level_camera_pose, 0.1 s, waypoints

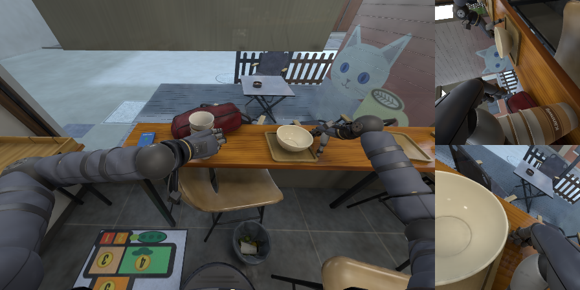R 442 477 477, -14 99 1, 6 0 100, 96, tips 15 -12 123, 21 106 124, 4 106 126, -12 107 122, -28 105 102. L -46 347 354, -14 54 83, -99 0 -16, 96, tips 15 12 123, 21 -104 125, 4 -106 125, -13 -107 122, -28 -104 102. Base. Head 0 45. Camera 1494, 0 71 71, 100 0 0
R610619369486599501506500600096t500500500i500500500m500500500r500500500l500500500 L489587339486554583401500484096t500500500i500500500m500500500r500500500l500500500 B500500500 E500500

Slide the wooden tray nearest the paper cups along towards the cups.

R606619369486599500506501600096t500500501i501500500 L488587339488554583401500485096i500499500 B500500501
